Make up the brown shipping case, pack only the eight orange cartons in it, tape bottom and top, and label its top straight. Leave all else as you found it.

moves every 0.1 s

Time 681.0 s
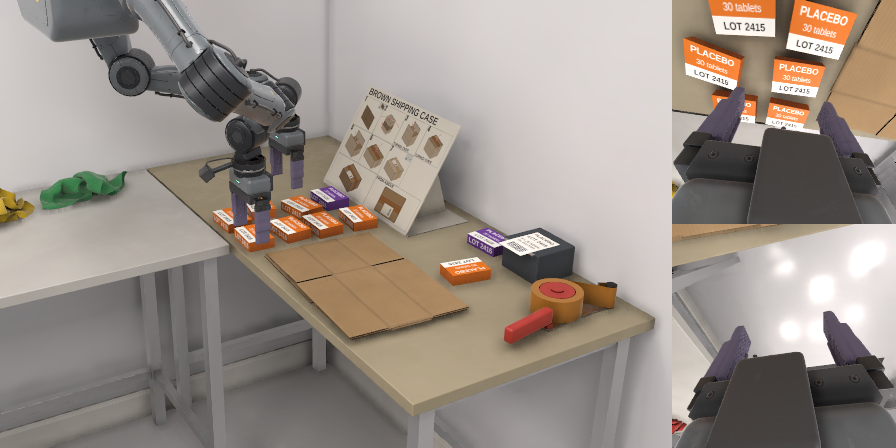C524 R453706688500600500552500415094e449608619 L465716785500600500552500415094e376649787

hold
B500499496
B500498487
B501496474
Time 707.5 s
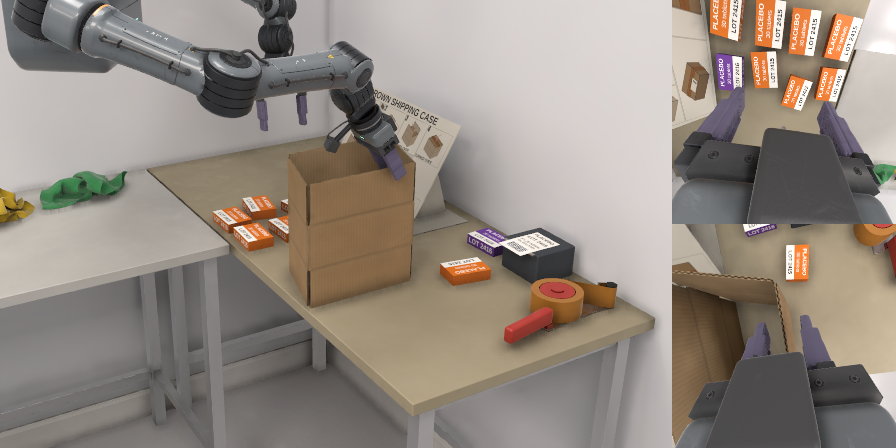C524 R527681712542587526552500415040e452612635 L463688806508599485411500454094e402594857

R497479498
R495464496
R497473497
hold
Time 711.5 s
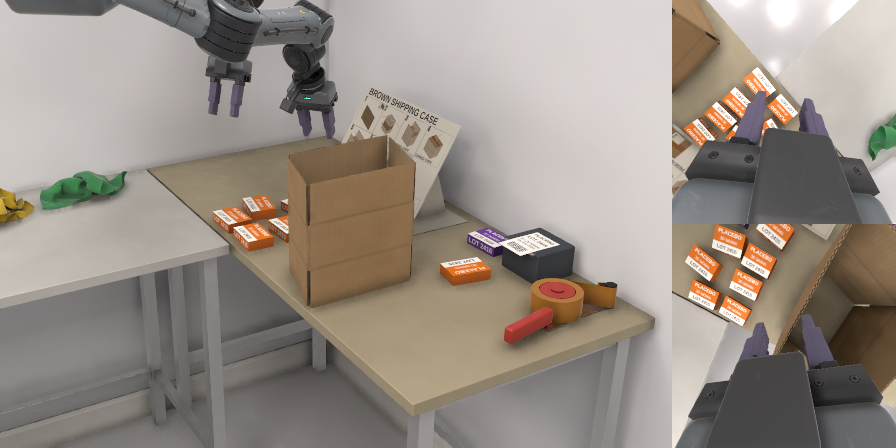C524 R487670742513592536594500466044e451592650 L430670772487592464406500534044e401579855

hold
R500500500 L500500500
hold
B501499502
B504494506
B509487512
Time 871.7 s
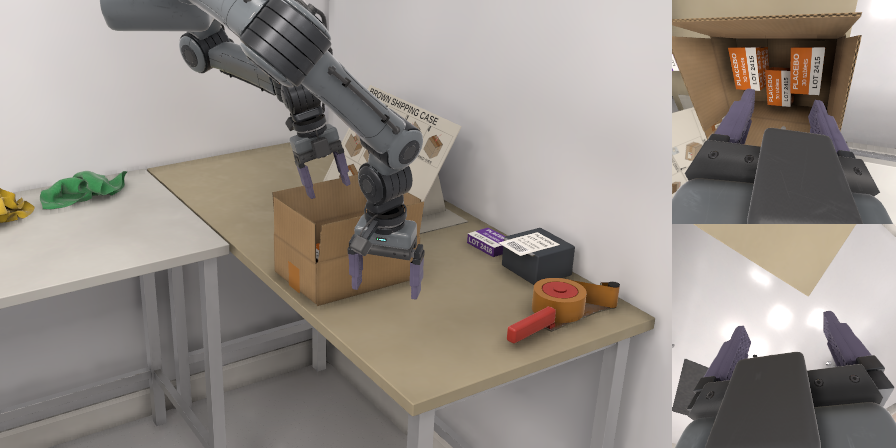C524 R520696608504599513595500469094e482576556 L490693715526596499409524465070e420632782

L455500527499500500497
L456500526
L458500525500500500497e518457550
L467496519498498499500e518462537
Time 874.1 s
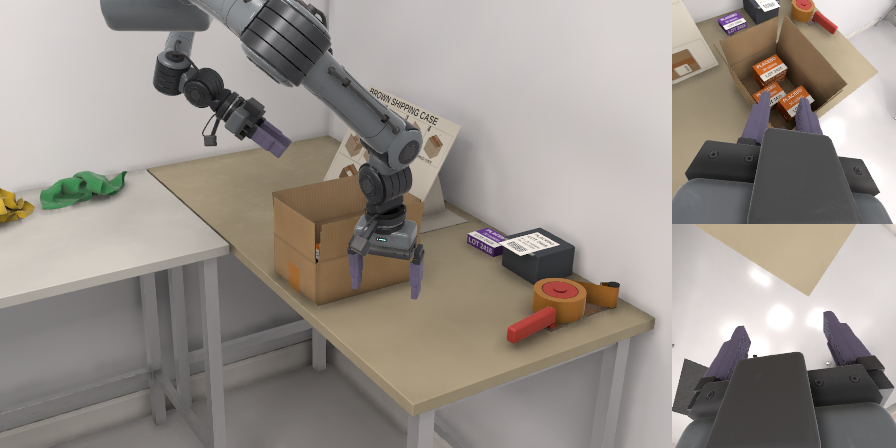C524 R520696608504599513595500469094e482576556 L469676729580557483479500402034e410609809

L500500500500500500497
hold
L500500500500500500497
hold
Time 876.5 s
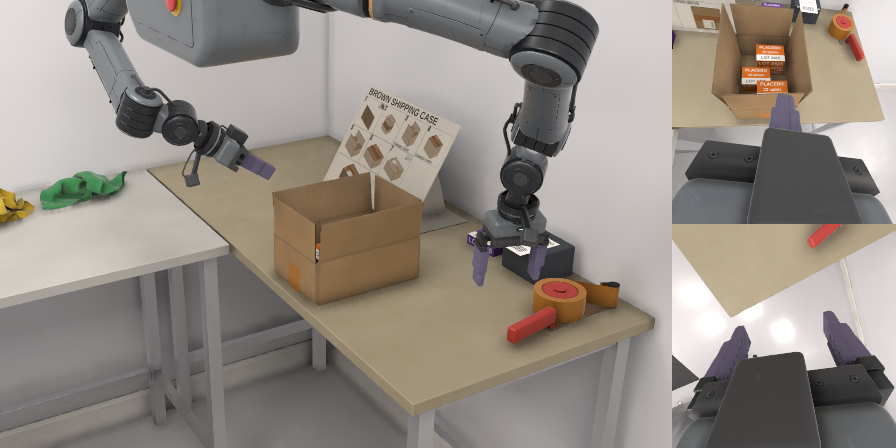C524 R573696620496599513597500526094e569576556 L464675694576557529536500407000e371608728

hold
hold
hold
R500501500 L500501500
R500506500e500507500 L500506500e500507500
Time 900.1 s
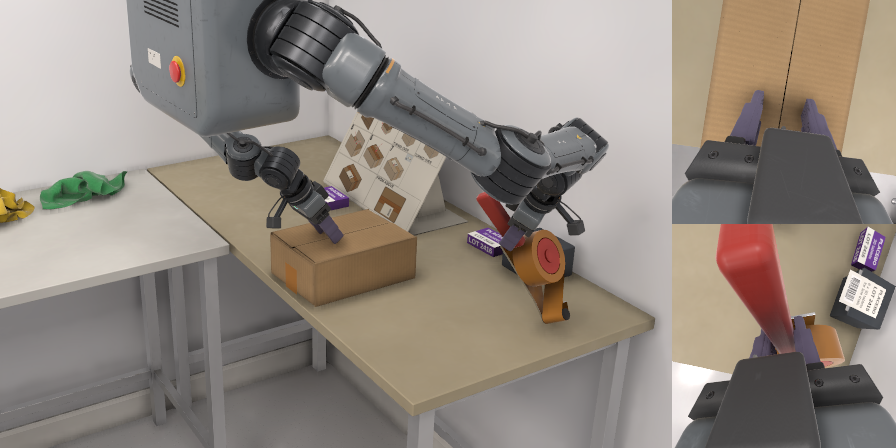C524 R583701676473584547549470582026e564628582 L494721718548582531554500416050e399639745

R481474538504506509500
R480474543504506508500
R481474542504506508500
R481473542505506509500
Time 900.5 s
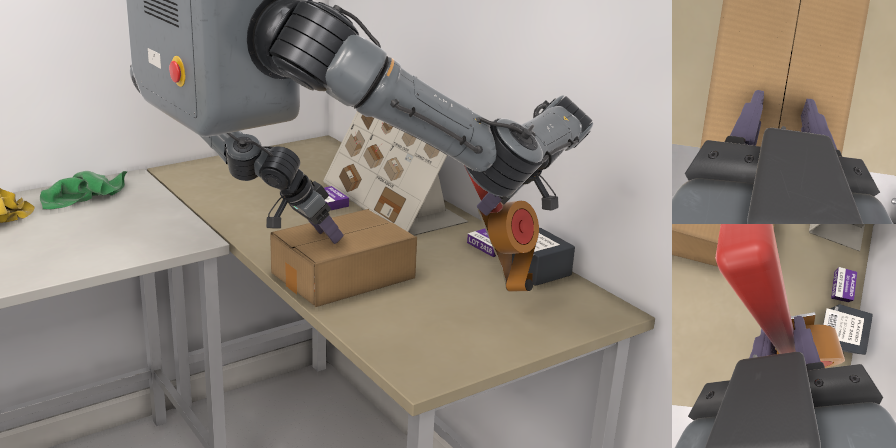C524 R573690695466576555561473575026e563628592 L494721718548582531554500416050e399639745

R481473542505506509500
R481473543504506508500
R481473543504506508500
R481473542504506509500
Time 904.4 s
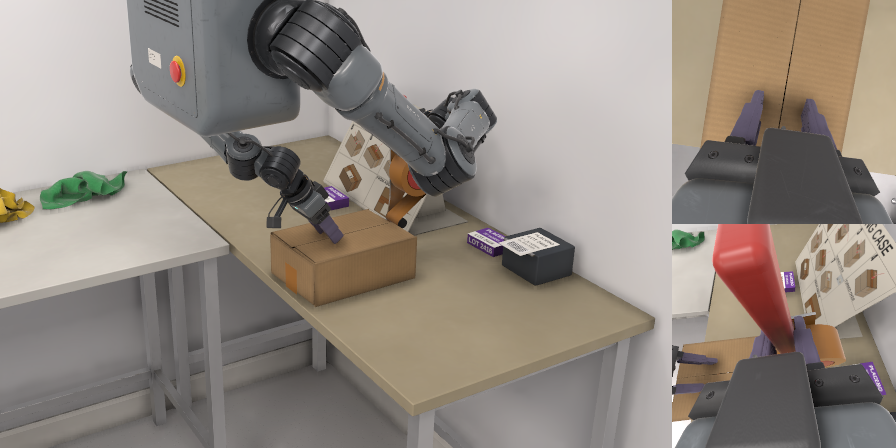C524 R531676745460550577584488552026e542641619 L494721718548582531554500416050e399639745

R490495493501500498500
R486498491501500498500
R483500489501500499500
R482502488501499499500
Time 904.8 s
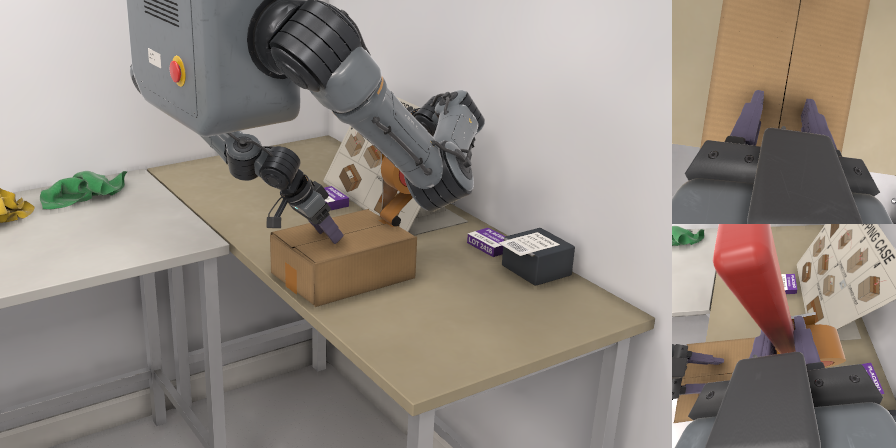C524 R524674742462549579584482551026e540645614 L494721718548582531554500416050e399639745

R485503489501499498500 L499511499
R491503493500500499500e500504493 L499502499500501501500
L499493500500504501460
L496491506500510499460
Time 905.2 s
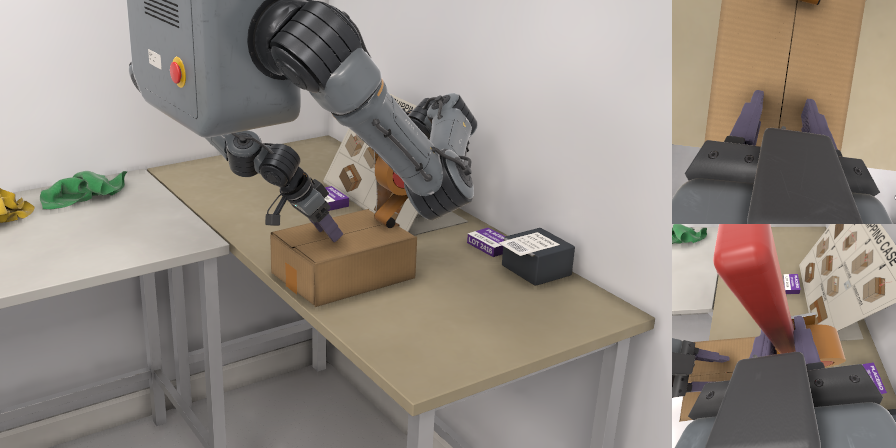C524 R521674739463549579583480552026e540647610 L494719718549582529550500414050e398638746

R499503500 L492494514500516496460
L489497516500519496500
L489498516501520496500
L490498516501520495500
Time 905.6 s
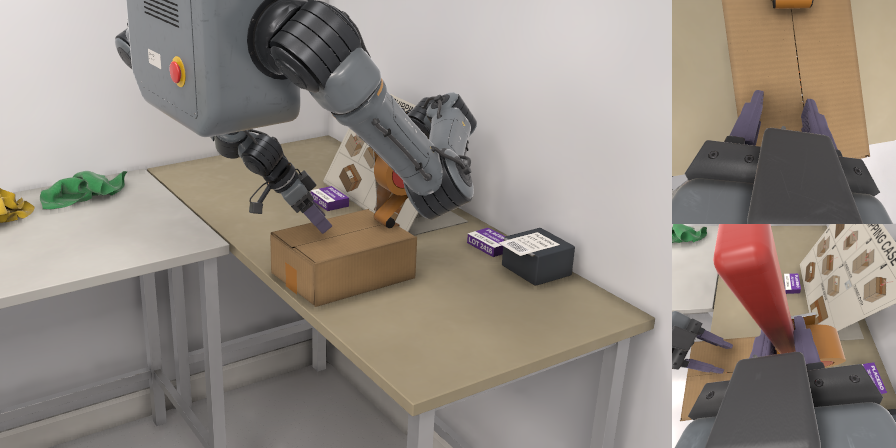C524 R521674739463549579583481552026e540647610 L489717726560579514523499403049e391625752

L489498515501520495500
L489498515501520496460
L490500515501518496472
L493507510500511497500
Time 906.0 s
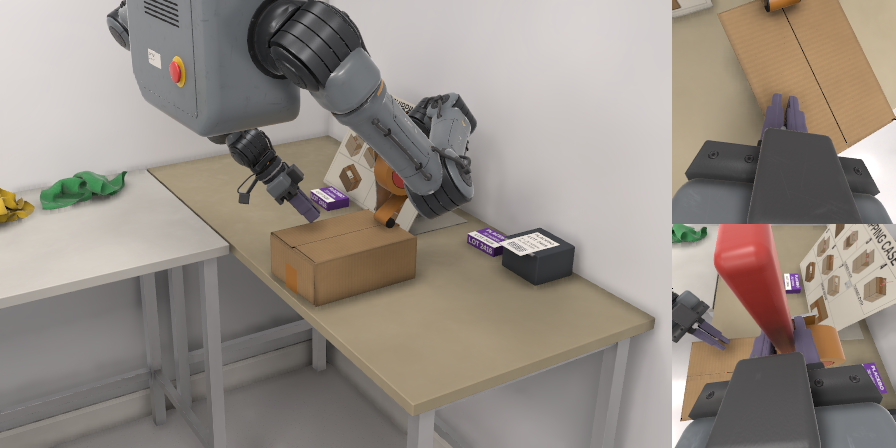C524 R521674739463549579583481552026e540647610 L485717732567575498496500400000e386614755

L496515503
L500516499
L500513499
hold
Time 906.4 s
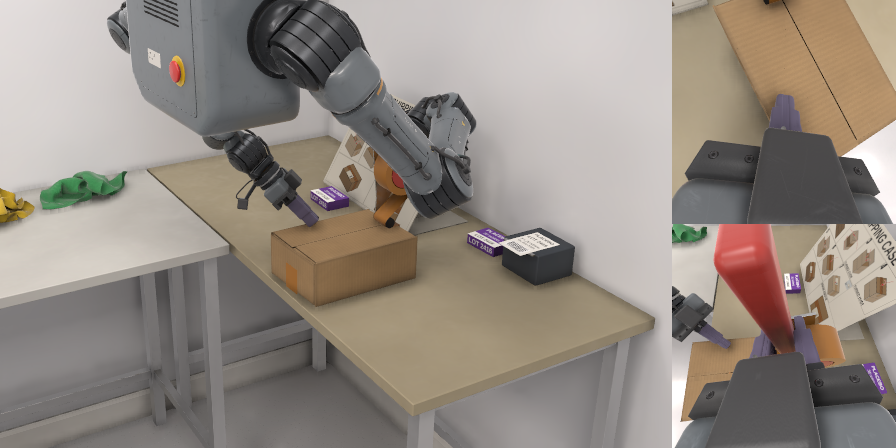C524 R521674740463549579583481552026e540647610 L484720733568573496494500400000e387615755

L499512499
hold
hold
R488504491502500498500
R475504483503500496500
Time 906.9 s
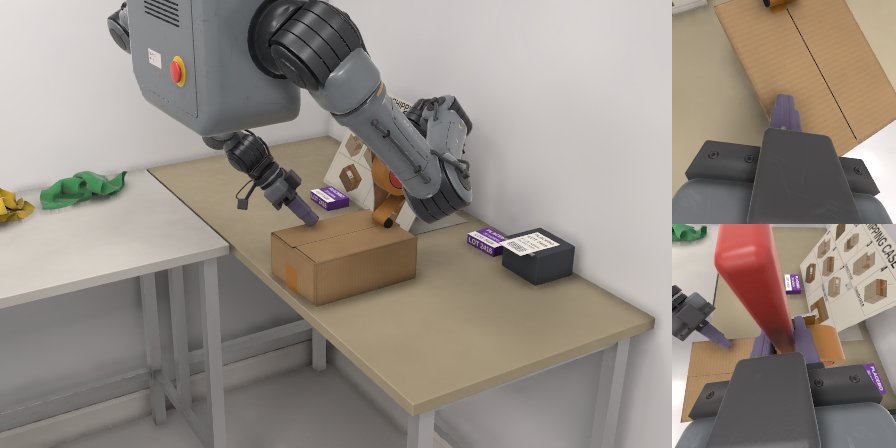C524 R518674737464548580583477551026e539648609 L484720733568573496494500400000e387615755

R469505479502500495500
R470506480502500495500
R469506480502499496500
R469506480502499496500
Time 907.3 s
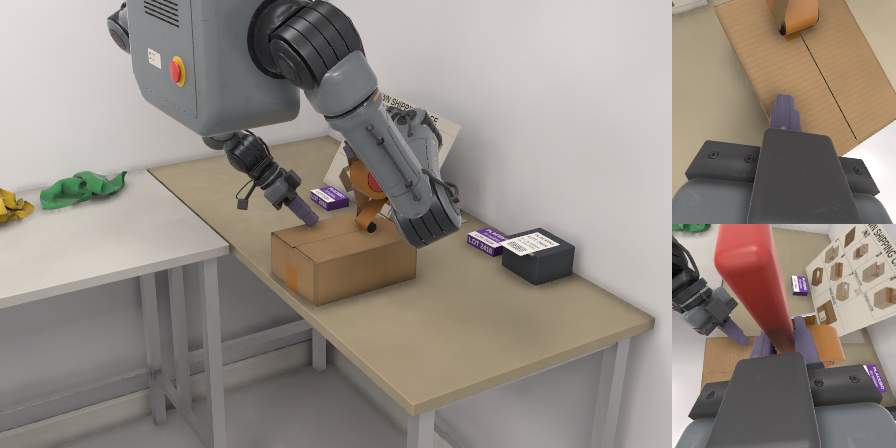C524 R504674729468547582580468550026e534655598 L484720733568573496494500400000e387615755

R470506480502500496500
R470506480502500497500
R469506480502500497500
R469506480502500496500
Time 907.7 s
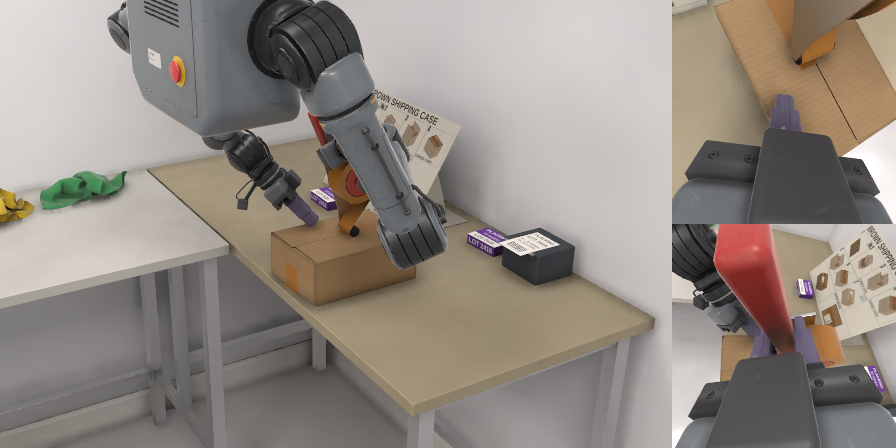C524 R491675721472545585578459547026e528660589 L484720733568573496494500400000e387615755

R469506480502499496500
R470506481502499496500
R472507482502500496500
R473508483502500496500
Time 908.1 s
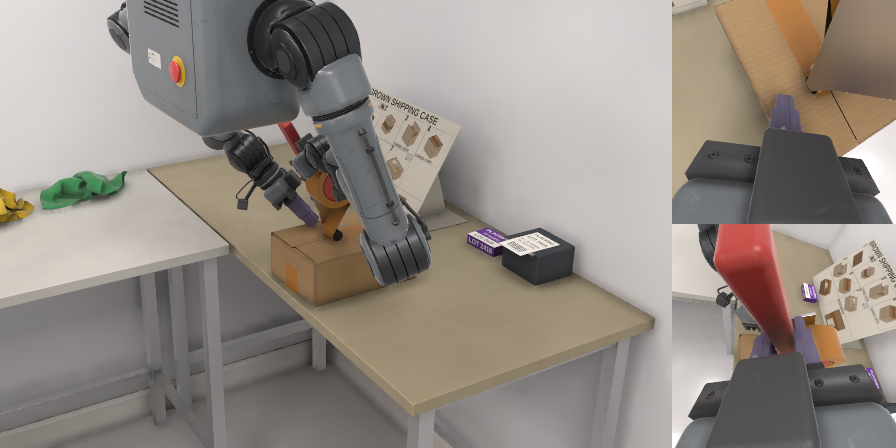C524 R479677713476543587574450545026e522663581 L484720733568573496494500400000e387615755

R474508483502500495500
R474509483502500495500
R473509482502500496500
R473509482502500496500
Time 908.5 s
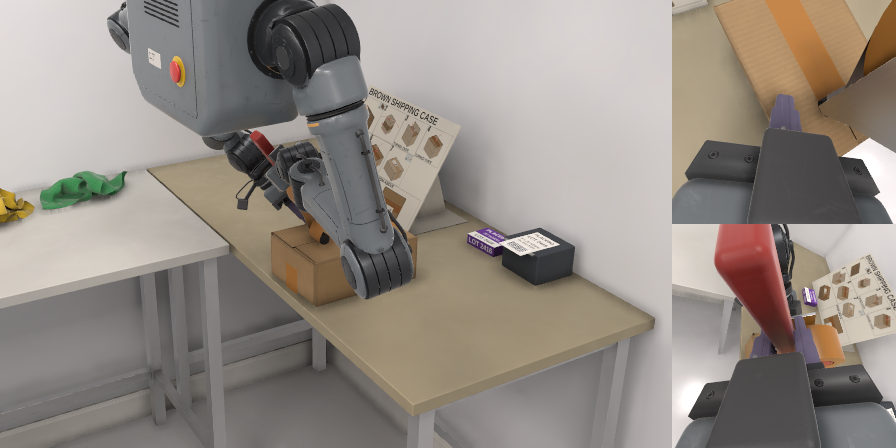C524 R469678707480540589569441542026e514665574 L484720733568573496494500400000e387615755

R473509483502500496500e485503490
R473509483502500496500
R474509483502500496500
R473509482502499496500
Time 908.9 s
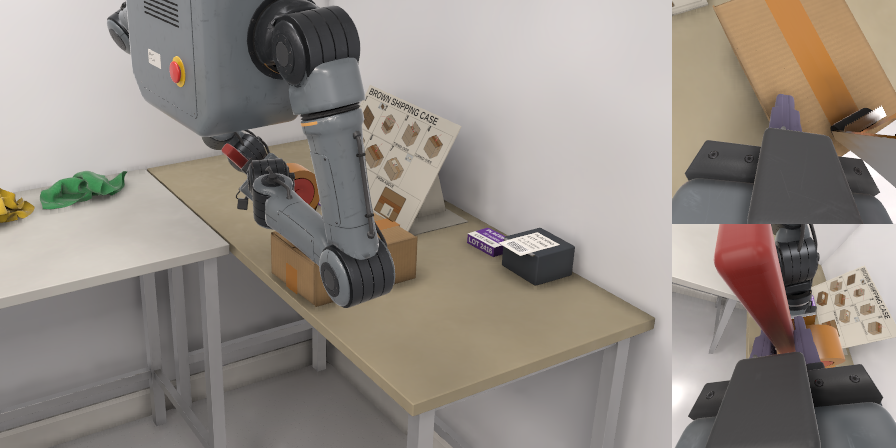C524 R456681699484536592562432538026e507666569 L484720733568573496494500400000e387615755

R472510481502499495500
R471511481502500494500
R472511483502500495500
R476511485502500496500
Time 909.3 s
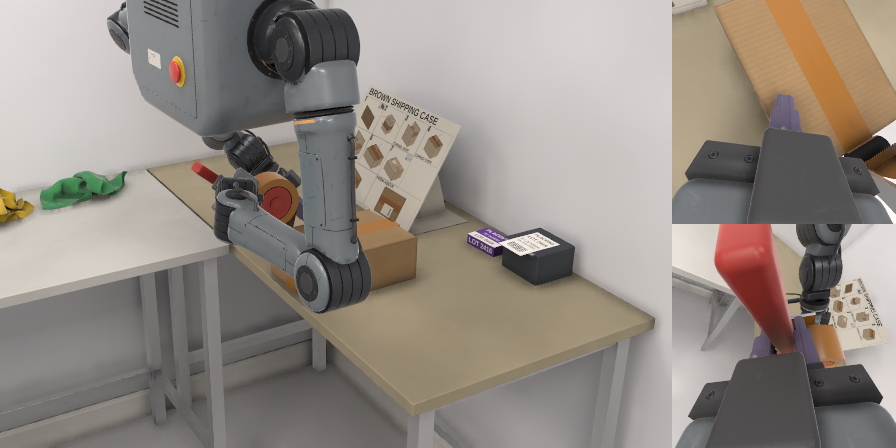C524 R444686691487533593556425535026e498667564 L484720733568573496494500400000e387616755

R482512489503500495500
R487514491504500494500
R495514495504500494500
R501512499503500495500
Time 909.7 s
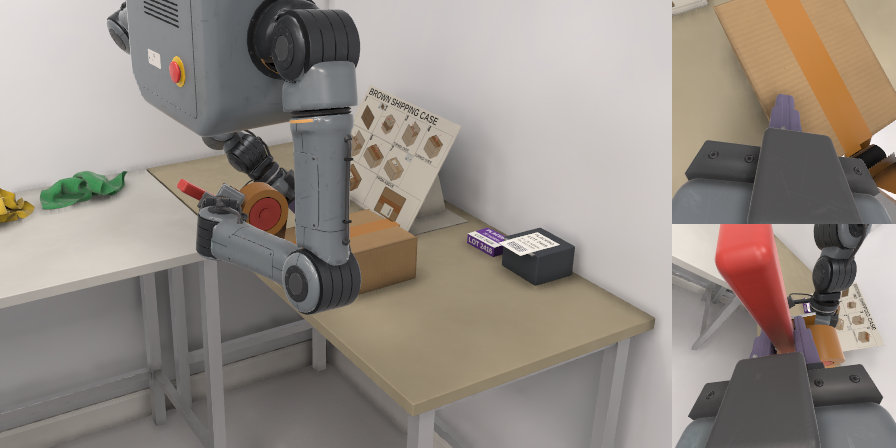C524 R439691689489530595551420531026e493667563 L484720733568573496494500400000e387615755

R507506503
R511501505
R510500505
R509501504501500498500
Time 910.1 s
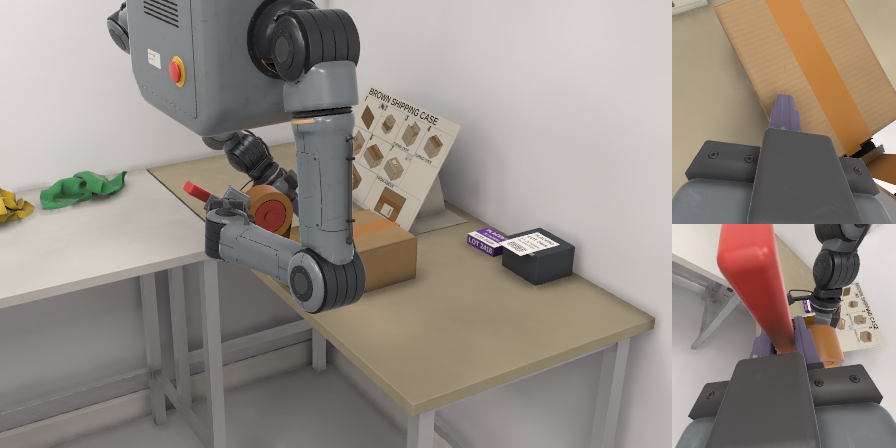C524 R442693691488530595551420532026e495667564 L484720733568573496494500400000e387615755

R508506503
R507512502
R506516502
R506514502502501497500
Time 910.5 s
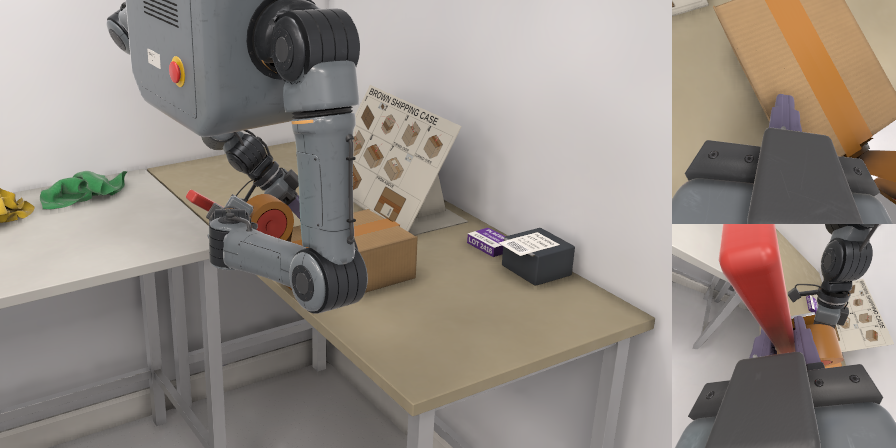C524 R443699691487531594551420533026e496667565 L484720733568573496494500400000e387616755

R511502505499501502500e507500505
R516490508496501506500
R515487508496501506500
R513490506498501505500
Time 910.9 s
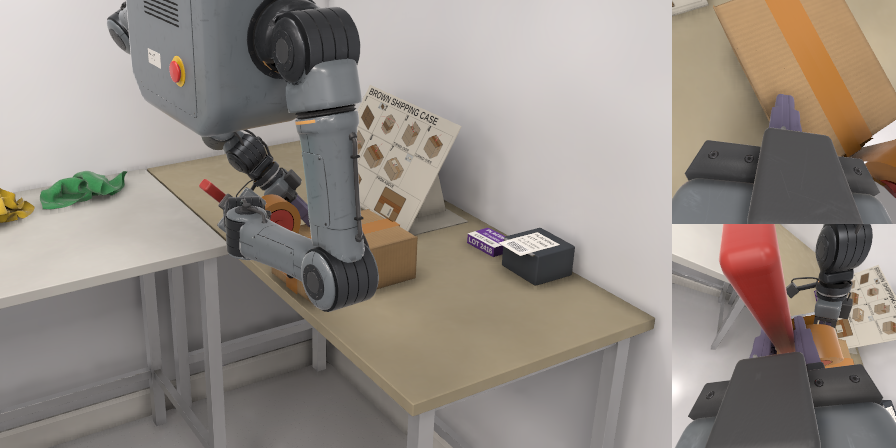C524 R447696694484537592560430539026e500667566 L484720733568573496494500400000e387615755

R511492506498501504500
R510492505498501504500
R508494503
hold
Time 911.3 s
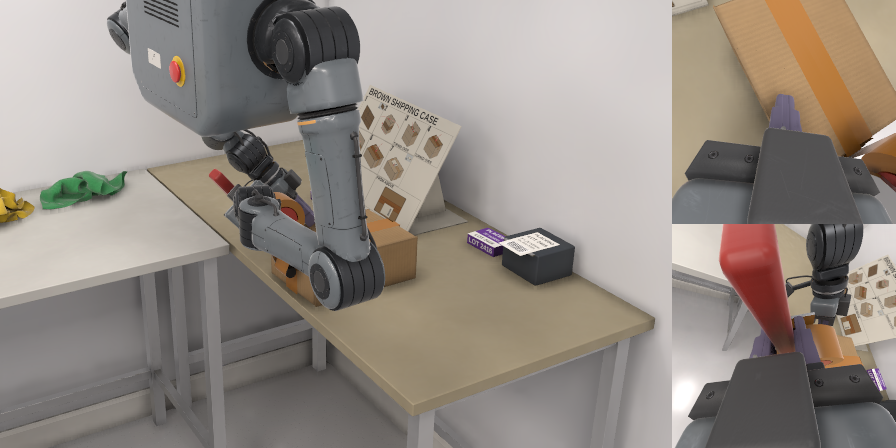C524 R450694695481539590565437541026e503666567 L484720733568573496494500400000e387615755

hold
hold
R497496482 L499503499
R494493463503501496500 L499494499
R501489453503500495500 L501486498
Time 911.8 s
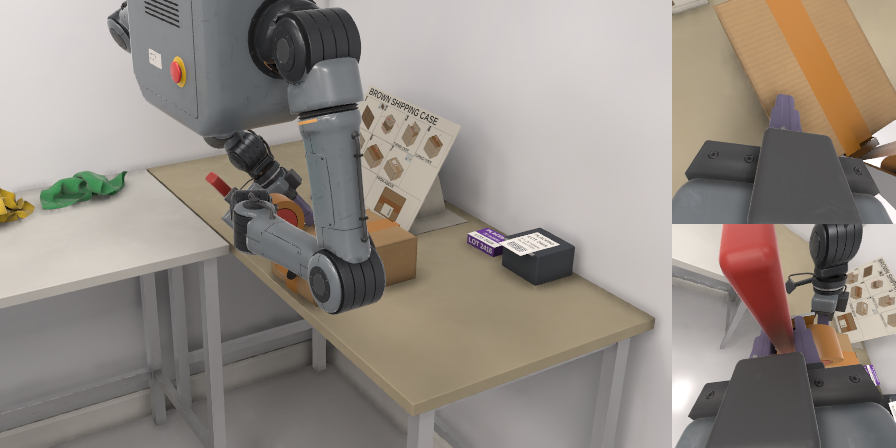C524 R449693687483538591564434540026e502665560 L484719732567574496494500400000e386614755

R516484455503500495500 L505480497
R525482457504500495500 L515478491501502501500
R525483457504499495500 L522476482500504501500e509498505
R527485459503500495500 L528476475500505501500e515504505
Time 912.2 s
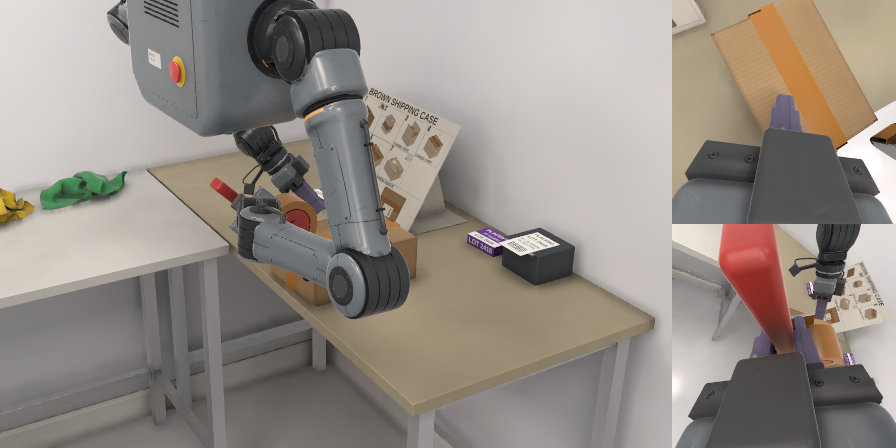C524 R458686667485535592559428537026e512655541 L490709728566575494491500400000e387611757

R529486463503500495500 L533476473501506502500
R532491470501498494500 L534476471500506502500
R536498478499497491500 L534476471500506501500
R541504487496495488500e533472491 L534476473501506501500
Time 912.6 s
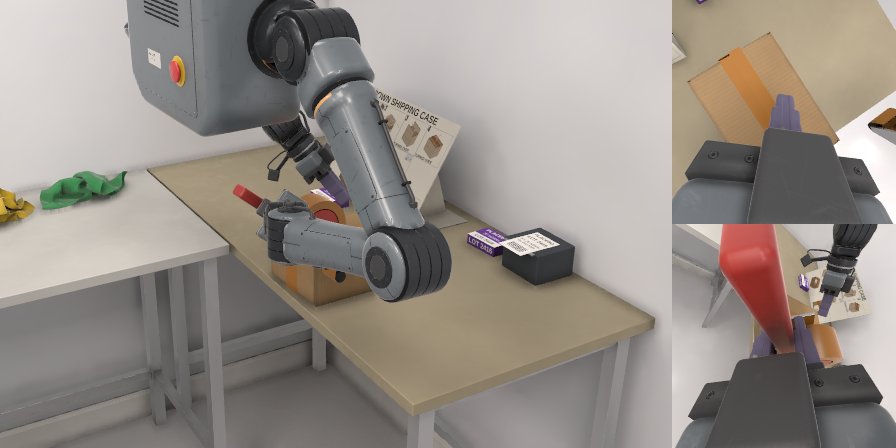C524 R472682654486536592551423538026e524641529 L504698715564576489482501402000e397617758

R544509494492493486500 L534476472501506502500
R549513501491493485500 L534476472500506502500
R551516505491493484500 L533476472500506502500
R551517506491493484500 L533476472500506502500
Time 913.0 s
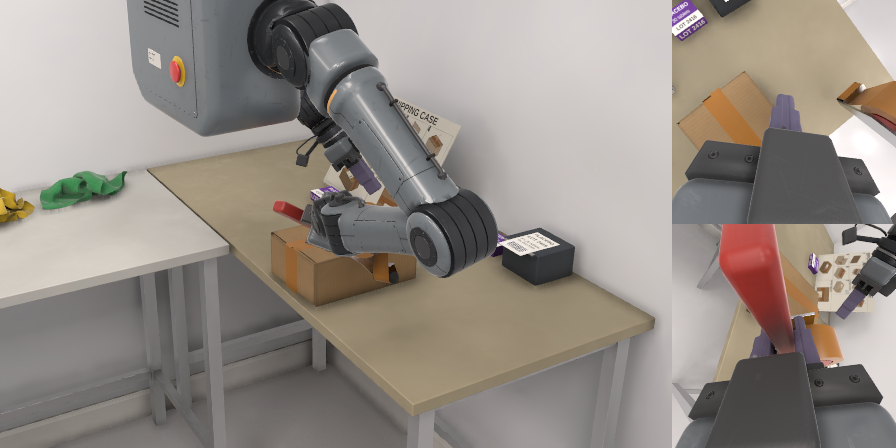C524 R493688653486551585529420553026e538631530 L519687703560578484473501404000e415625758

R552517506491493484500 L534476472500506502500e555506496
R552517505491493485500 L533476472501506502500e557502494
R552516505491493485500 L533476471501506502500e557500490
R552516505491493484500 L533477471500506502500e556497487
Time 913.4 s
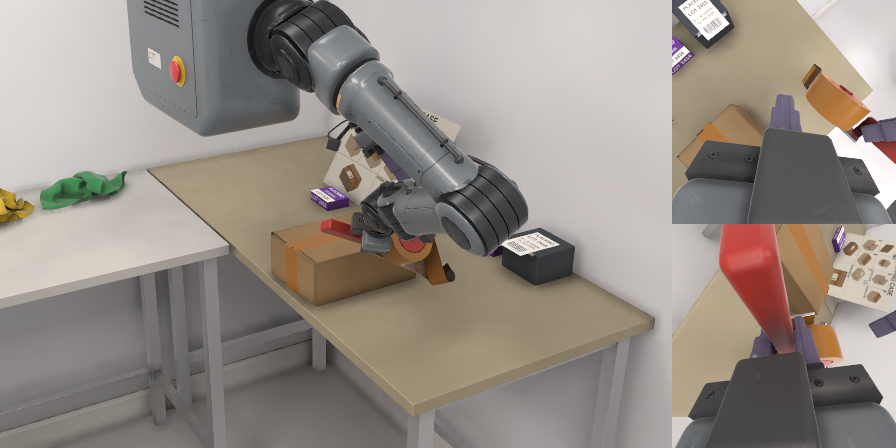C524 R516696656490566574504426567026e548626535 L535676690557580479465501407000e440626756

R552516506491493484500 L533476472500506502500e554493485
R552515506491493484500 L533476472501506502500e553489482
R553515506492493484500 L534476472501506501500
R552515505491493485500 L533476471500506501500
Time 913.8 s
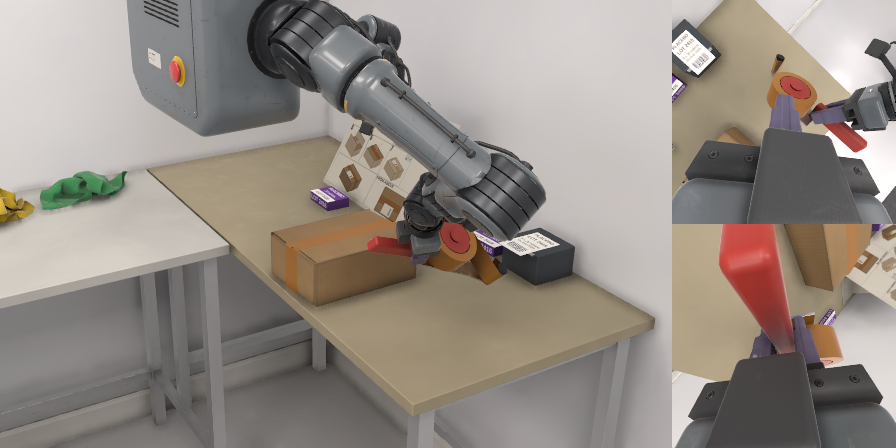C524 R539703659499578563480438576026e555625544 L550666678552581475456501410000e463622748

R552515505491493485500 L530477474500505502500
R553514506491493484500 L519486484500503501500
R553515505491493484500e512499525 L506495495
R551515506491493484500
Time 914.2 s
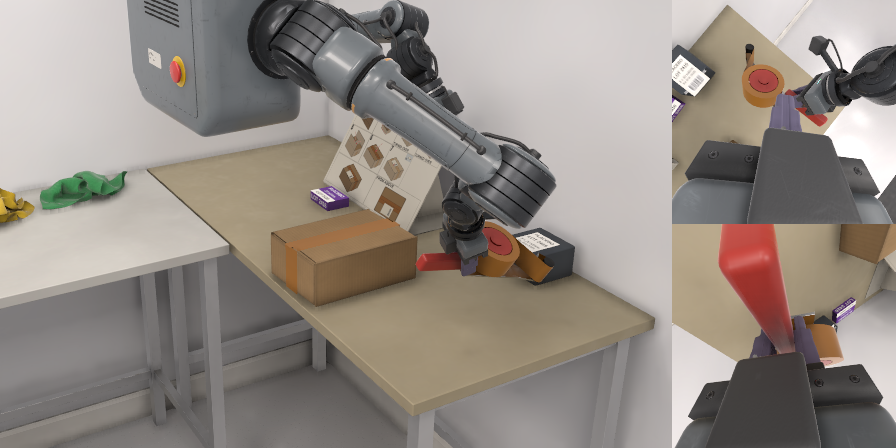C524 R563711661511585551459457580026e560625554 L558659670550582472451500413000e475618742

R552514505491493484500 L500500501
R553513505491493485500
R553514505491493485500
R552514506492493484500
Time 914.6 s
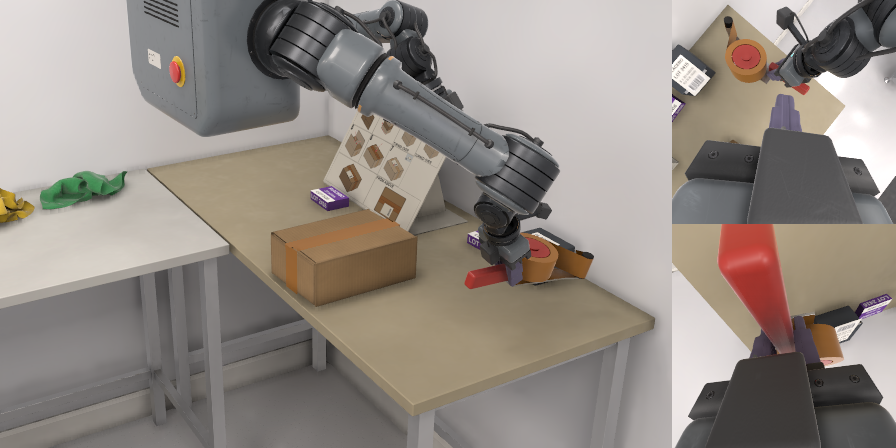C524 R586718664525588540442481579026e564625567 L558659671550582472452500412000e474618742

R549516506492493485500
R538524504494495488500
R525533503497497492500
R511543500499498496500
